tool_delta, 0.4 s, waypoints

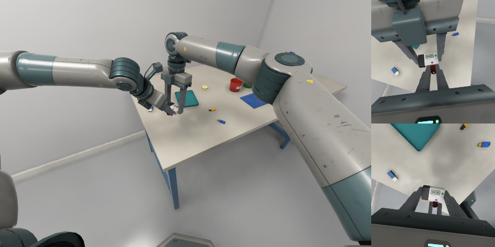R -52 409 520, -10 99 -11, 75 0 -66, 70. L -71 398 478, 36 84 41, 75 0 -66, 17. Camera 1324, 0 70 71, 100 0 0

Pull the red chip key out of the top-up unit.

R500500500500500499490 L485500488501499500483
